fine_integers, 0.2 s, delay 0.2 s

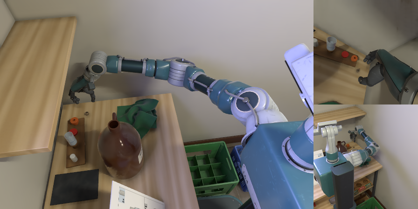R 632 -482 904, 0 2 -100, 100 -6 0, 54, tips 15 13 124, 23 81 126, 6 82 125, -10 40 66, -21 39 60. Base. Camera 353 155 1620, -4 -63 -78, -100 9 -1
63181,-48192,90418,-22793,-21418,-120,5383,1506,1260,12438,2339,8105,12560,598,8182,12541,-1009,4025,6629,-2142,3909,5971,0,0,0

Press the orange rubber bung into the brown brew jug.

70266,-46409,86637,-23172,-21203,-116,5404,1514,1230,12440,2338,8123,12561,596,8196,12542,-1012,4024,6630,-2070,3863,5936,-3,7,0
